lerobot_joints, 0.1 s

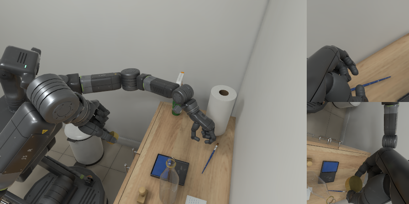R joints 139 27 -75 65 128 -102 -97, 511 -96 1195, 60 20 -77, -70 60 -39, 16, tips 15 25 124, 15 67 125, 7 45 62, -10 43 56, -22 42 51. L joints 100 35 -73 60 84 -52 19, 755 198 903, 11 -33 -94, -97 15 -17, 11, tips 17 -27 106, 18 -62 107, 6 -43 74, -10 -40 66, -21 -39 59. Torso joints 146. Camera 744 -426 1666, -23 71 -67, 95 31 0
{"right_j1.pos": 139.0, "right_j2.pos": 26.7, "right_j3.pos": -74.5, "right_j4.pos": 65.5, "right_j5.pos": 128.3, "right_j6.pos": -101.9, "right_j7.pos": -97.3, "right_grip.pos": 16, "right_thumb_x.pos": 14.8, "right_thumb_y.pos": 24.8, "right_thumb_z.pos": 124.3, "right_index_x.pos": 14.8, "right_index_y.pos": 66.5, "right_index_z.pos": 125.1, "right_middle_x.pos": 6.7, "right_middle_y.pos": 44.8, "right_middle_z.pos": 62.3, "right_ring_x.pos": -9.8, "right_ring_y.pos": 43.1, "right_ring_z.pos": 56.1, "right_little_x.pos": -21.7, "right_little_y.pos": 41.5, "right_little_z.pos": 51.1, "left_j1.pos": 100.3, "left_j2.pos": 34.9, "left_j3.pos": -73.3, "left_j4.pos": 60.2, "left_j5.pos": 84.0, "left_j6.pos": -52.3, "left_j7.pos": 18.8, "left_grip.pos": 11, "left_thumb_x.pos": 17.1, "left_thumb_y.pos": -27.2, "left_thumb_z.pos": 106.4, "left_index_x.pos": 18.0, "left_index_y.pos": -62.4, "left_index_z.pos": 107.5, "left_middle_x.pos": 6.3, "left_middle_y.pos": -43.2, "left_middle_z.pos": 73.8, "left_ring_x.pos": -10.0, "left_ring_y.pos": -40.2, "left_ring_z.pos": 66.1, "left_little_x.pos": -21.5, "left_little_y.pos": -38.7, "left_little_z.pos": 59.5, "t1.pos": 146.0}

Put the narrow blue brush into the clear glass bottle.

{"right_j1.pos": 139.0, "right_j2.pos": 26.7, "right_j3.pos": -74.5, "right_j4.pos": 65.5, "right_j5.pos": 128.4, "right_j6.pos": -101.9, "right_j7.pos": -97.3, "right_grip.pos": 1, "right_thumb_x.pos": 15.5, "right_thumb_y.pos": 39.1, "right_thumb_z.pos": 121.1, "right_index_x.pos": 16.8, "right_index_y.pos": 52.7, "right_index_z.pos": 121.3, "right_middle_x.pos": 6.7, "right_middle_y.pos": 44.8, "right_middle_z.pos": 62.3, "right_ring_x.pos": -10.0, "right_ring_y.pos": 43.4, "right_ring_z.pos": 56.0, "right_little_x.pos": -21.3, "right_little_y.pos": 41.5, "right_little_z.pos": 51.1, "left_j1.pos": 100.2, "left_j2.pos": 26.8, "left_j3.pos": -74.9, "left_j4.pos": 44.2, "left_j5.pos": 82.1, "left_j6.pos": -51.4, "left_j7.pos": 4.5, "left_grip.pos": 9, "left_thumb_x.pos": 17.3, "left_thumb_y.pos": -29.7, "left_thumb_z.pos": 106.8, "left_index_x.pos": 17.6, "left_index_y.pos": -63.5, "left_index_z.pos": 107.3, "left_middle_x.pos": 6.3, "left_middle_y.pos": -43.7, "left_middle_z.pos": 74.1, "left_ring_x.pos": -10.0, "left_ring_y.pos": -40.2, "left_ring_z.pos": 65.9, "left_little_x.pos": -21.0, "left_little_y.pos": -38.8, "left_little_z.pos": 59.8, "t1.pos": 146.0}
